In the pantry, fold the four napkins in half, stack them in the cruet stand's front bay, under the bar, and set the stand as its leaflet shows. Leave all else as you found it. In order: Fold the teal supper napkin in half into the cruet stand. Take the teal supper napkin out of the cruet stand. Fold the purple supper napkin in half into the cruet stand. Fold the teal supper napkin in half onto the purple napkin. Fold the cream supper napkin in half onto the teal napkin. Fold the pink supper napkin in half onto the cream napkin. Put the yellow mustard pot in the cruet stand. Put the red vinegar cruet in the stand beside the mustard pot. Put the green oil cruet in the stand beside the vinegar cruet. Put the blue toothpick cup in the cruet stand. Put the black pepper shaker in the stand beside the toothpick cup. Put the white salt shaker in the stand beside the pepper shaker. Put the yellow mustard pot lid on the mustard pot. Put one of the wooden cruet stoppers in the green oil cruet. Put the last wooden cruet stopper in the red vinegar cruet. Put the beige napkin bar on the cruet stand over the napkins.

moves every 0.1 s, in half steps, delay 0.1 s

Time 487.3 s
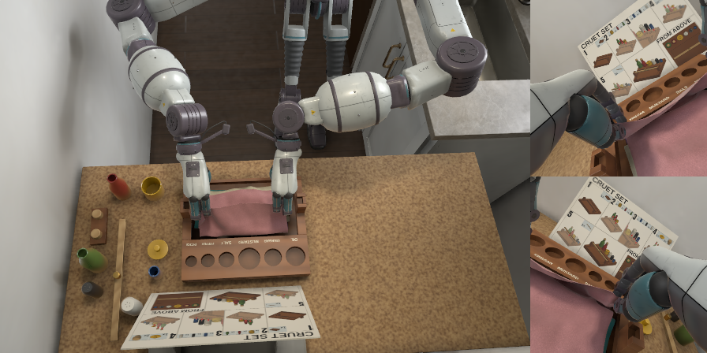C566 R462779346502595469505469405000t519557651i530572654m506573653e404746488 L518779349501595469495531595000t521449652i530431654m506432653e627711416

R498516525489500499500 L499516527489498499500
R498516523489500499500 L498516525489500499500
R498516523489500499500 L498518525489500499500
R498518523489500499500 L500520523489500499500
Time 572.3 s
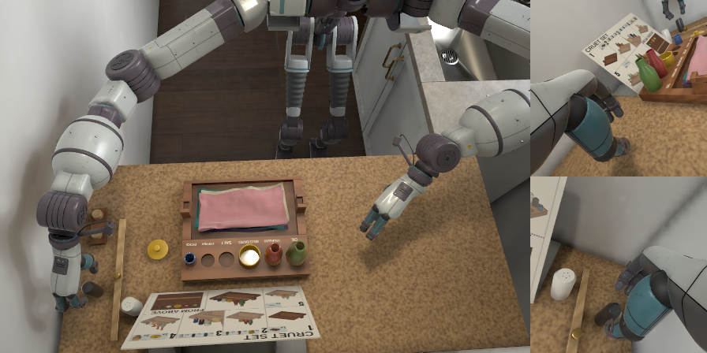C566 R389778292500600499473499404058t521519653i530597655m506597654e414744428 L581774334481595477560530574039t521472653i530412655m506412654e708703415

hold
R500500500500500500500
hold
hold
R500508500
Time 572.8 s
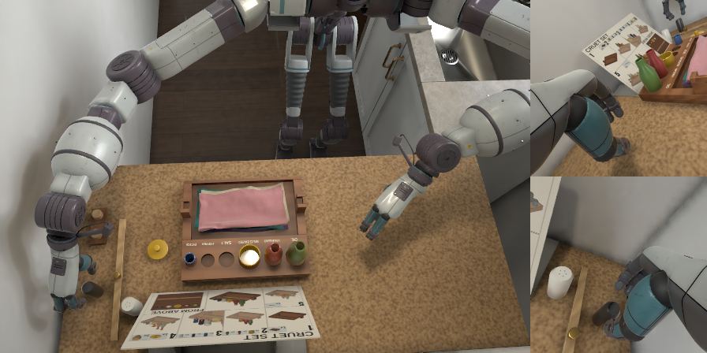C566 R389779292500600499472499404058t521519653i530597655m506597654e415745428 L581774334481595477560530574039t521472653i530412655m506412654e708703415

R500516500
R500524500
R500528500
R500532500
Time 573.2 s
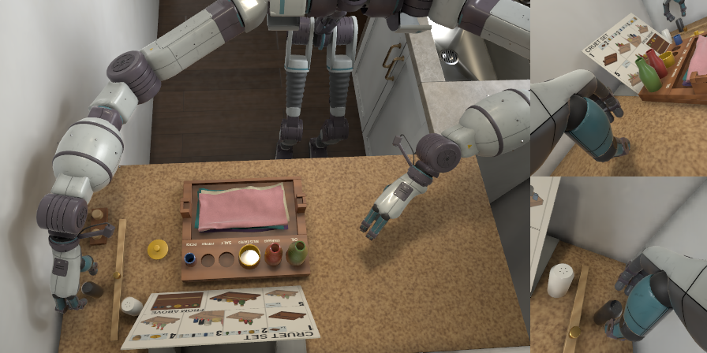C566 R389782292500600499472499404058t521519653i530597655m506597654e415746428 L581774334481595477560530574039t521472653i530412655m506412654e708703415

R500532500e499504504
R500526500
R500520502
hold
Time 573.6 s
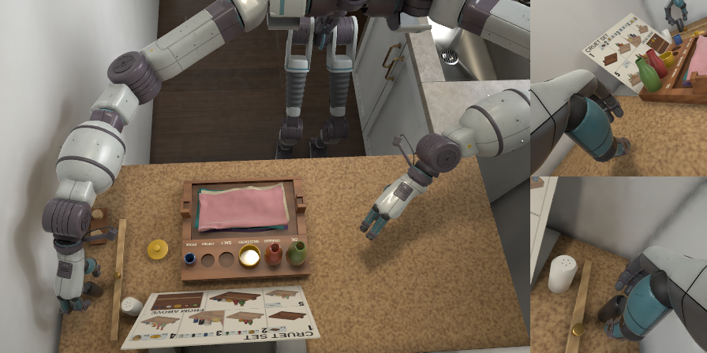C566 R389788292500600499472499404058t521519653i530597655m506597654e415747429 L581774334481595477560530574039t521472653i530412655m506412654e708702415

R500504500
hold
hold
Rt500503500i500498500m500498500
Rt500507500i500495500m500495500
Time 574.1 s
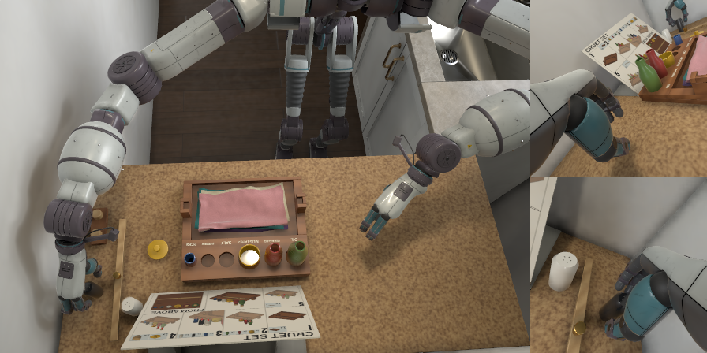C566 R389789292500600499473499404057t521519653i530596655m506597654e415748429 L581774334481595477560530574039t521472653i530412655m506412654e708702415

Ri500495500
Rt500505500i500495500m500495500
Rt500504500i500495500m500495500
Rt500504500i500495500m500495500
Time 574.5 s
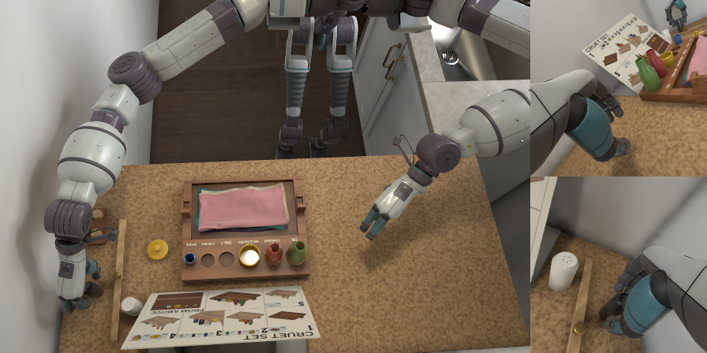C566 R389789292500600499473499404044t522526653i530590655m506591654e415748429 L581774334481595477560530574039t521472653i530412655m506412654e708702415

Rt500504500i500495500m500495500
Rt500504500i500495500m500495500
Rt500505500i500495500m500495500
Rt500505500i500495500m500495500
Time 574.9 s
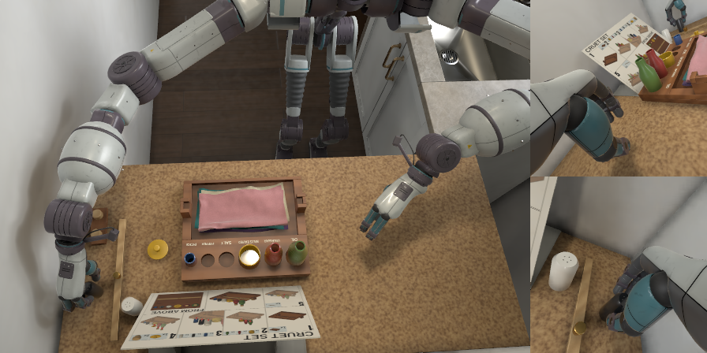C566 R389789292500600499473499404033t522531654i530584655m506584654e415748429 L581774334481595477560530574039t521472653i530412655m506412654e708702415

Rt500505500i500494500m500495500
Rt500501500i500498500m500499500
Rt500507498i500496498m500499499
Rt501513496i500493497m500498498
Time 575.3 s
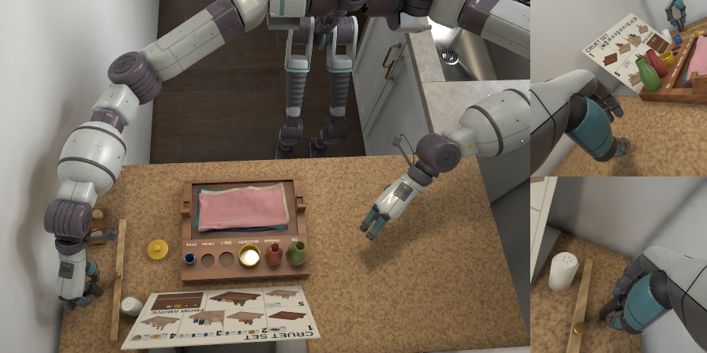C566 R389789292500600499473499404030t522532654i530582655m506582655e415748429 L581774334481595477560530574039t521472653i530412655m506412654e708702415

Rt501517495i500490497m500496498
Rt501515496
Rm500495499
hold
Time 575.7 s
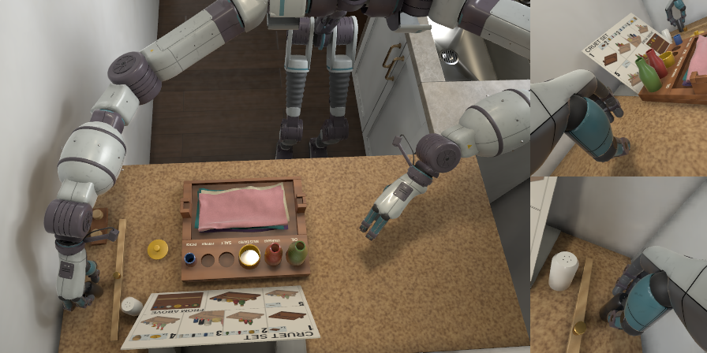C566 R389789292500600499473499404028t522534653i531582654m505583654e415748429 L581774334481595477560530574039t521472653i530412655m506412654e708702415

hold
R500492500
R500484500
R502472500
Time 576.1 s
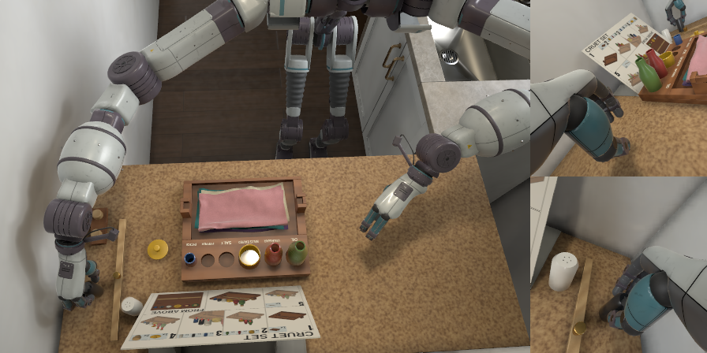C566 R389788292500600499472499404027t522534653i531582654m505582654e415747429 L581774334481595477560530574039t521472653i530412655m506412654e708702415

R504460501
R510446506500498500500
R518440512
R529442517500496500500
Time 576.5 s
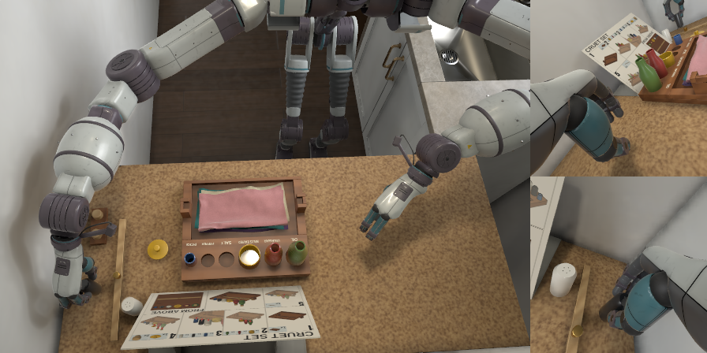C566 R391778294500600499473499404027t522534653i531581654m505582654e413744430 L581774334481595477560530574039t521472653i530412655m506412654e708702415

R540448519500494500500
R547456521502492500500
R553464524502492500500
R558472525502492500500e486488524
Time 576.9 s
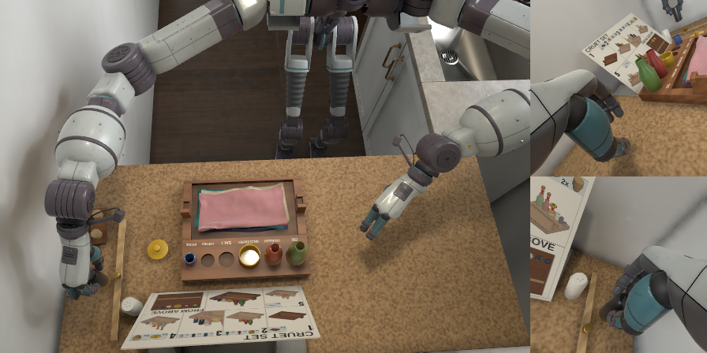C566 R400769298499600499478499402027t522534653i531581654m505582654e411742434 L581774334481595477560530574039t521472653i530412655m506412654e708702415

R560480524500492500500
R562484524500490498500
R564488525501490498500
R564490523501492498500
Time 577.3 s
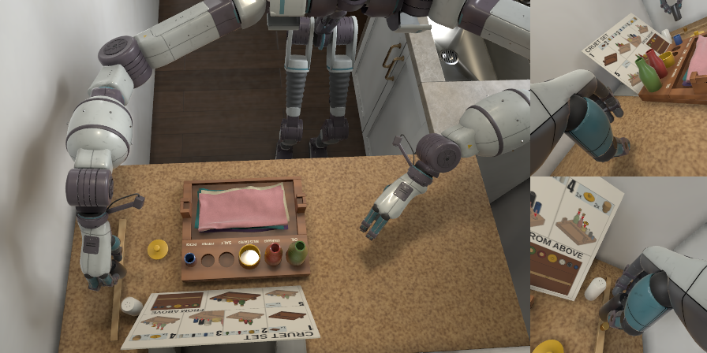C566 R413765303499600498484498401027t522534653i531581654m505582654e408741438 L581774334481595477560530574039t521472653i530412655m506412654e708702415

R567492520502492500500
R567492520502492500500
R567492520501492498500
R565494519500492498500m501494498
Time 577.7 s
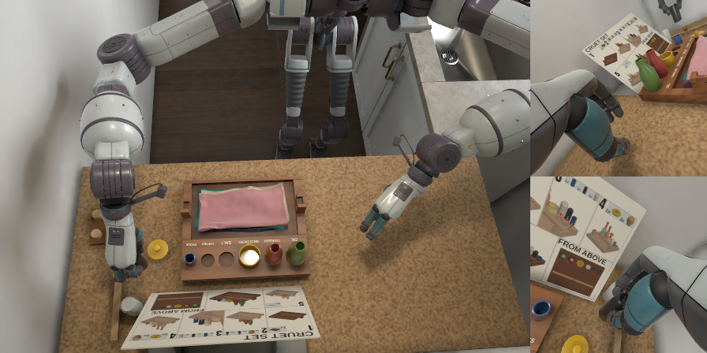C566 R427763307499600499490499401027t522534653i531581654m505582654e407741440 L581774334481595477560530574039t521472653i530412655m506412654e708702415

R564498517500490500500e499498502
R566500514502490500500e501498498
R567498512501492498500
R569500511501492498500
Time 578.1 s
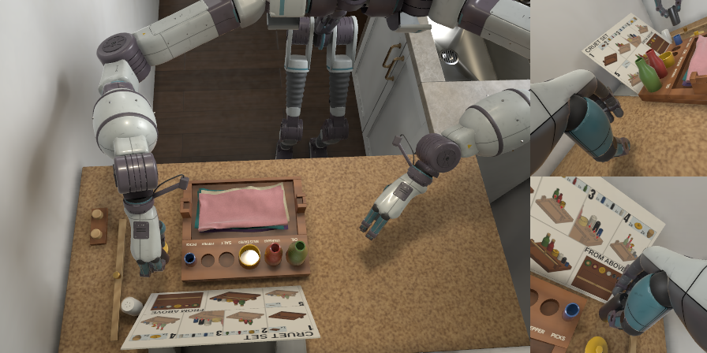C566 R441763310500600499496499400027t522534653i531581654m506582654e407741440 L581774334481595477560530574039t521472653i530412655m506412654e708702415

R568502509500492500500
R568502509500492500500
R568502509
R566508508502496500500
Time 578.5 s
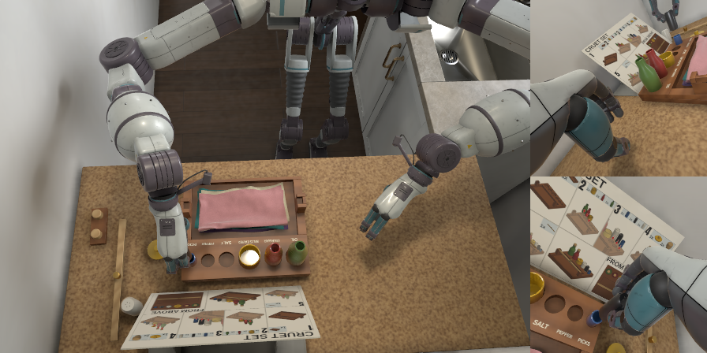C566 R456764311500600499501499400027t522534653i531581654m506582654e409744437 L581774334481595477560530574039t521472653i530412655m506412654e708702415

R559520506
R547540505e505512495
R530552503
R513552501500500498500
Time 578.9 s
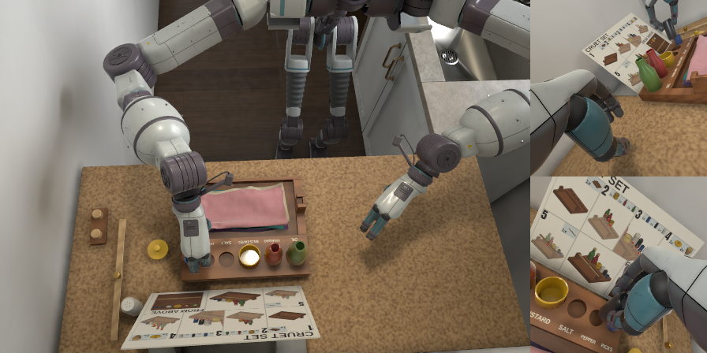C566 R466771312499600500502500400027t522534653i531581654m506582654e411746435 L581774334481595477560530574039t521472653i530412655m506412654e708703415

R502544501
R498532500
R500518500
R500510500
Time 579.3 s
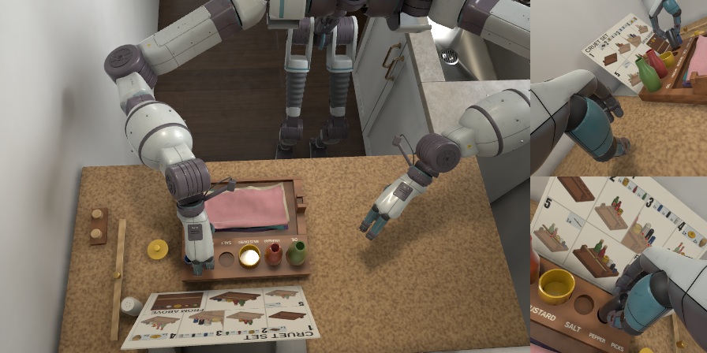C566 R466778312500600499502499400027t522534653i531581654m506582654e411749436 L581774334481595477560530574039t521472653i530412655m506412654e708702415

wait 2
R500498500
hold
R498500499
R495504497
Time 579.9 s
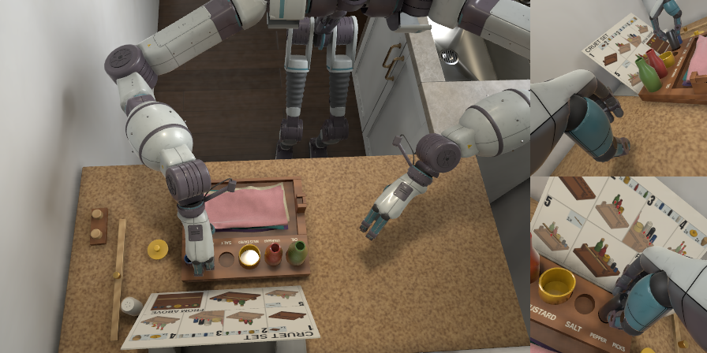C566 R466779312500600499502499400027t522534653i531581654m506582654e411749436 L581774334481595477560530574039t521472653i530412655m506412654e708702415

R497506497
R500506498
R500506500
R500506500
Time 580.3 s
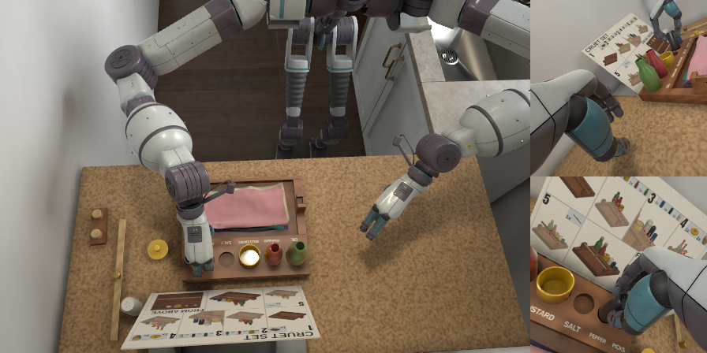C566 R465780312500600499502499400027t522534653i531581654m506582654e411749437 L581774334481595477560530574039t521472653i530412655m506412654e708702415

R500506500
R500506500t502513497i499490497
R500506500
R500506500
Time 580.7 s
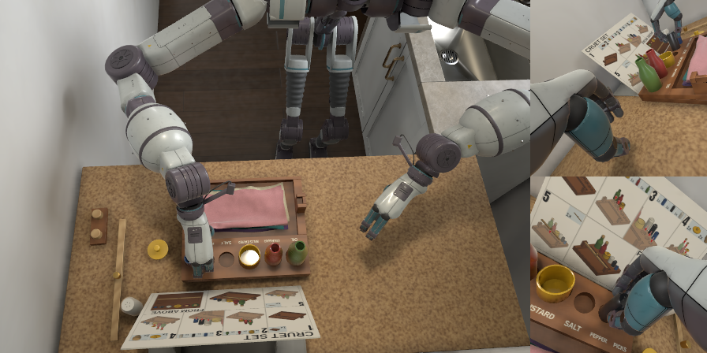C566 R465782312500600499502499400027t522534653i530581654m506582654e411750437 L581774334481595477560530574039t521472653i530412655m506412654e708702415

R500506500
R500506502
R500506502
R500506500
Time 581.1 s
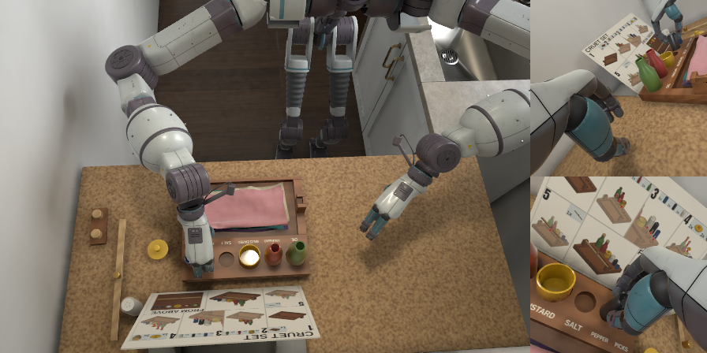C566 R465783312500600499502499400027t523534653i530581654m506582654e411750437 L581774334481595477560530574039t521472653i530412655m506412654e708702415

R500506500
R500506500
R500506500
R500504500
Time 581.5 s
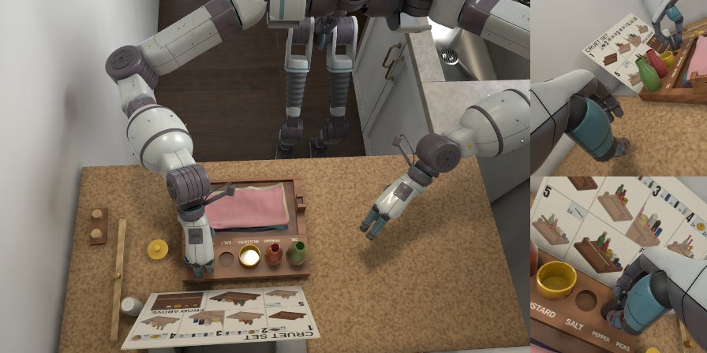C566 R465784312500600499502499400027t523534653i530581654m506582654e411751437 L581774334481595477560530574039t521472653i530412655m506412654e708702415

hold
R500500500
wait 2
R500500500
hold
R500502500
R500504500t500514497
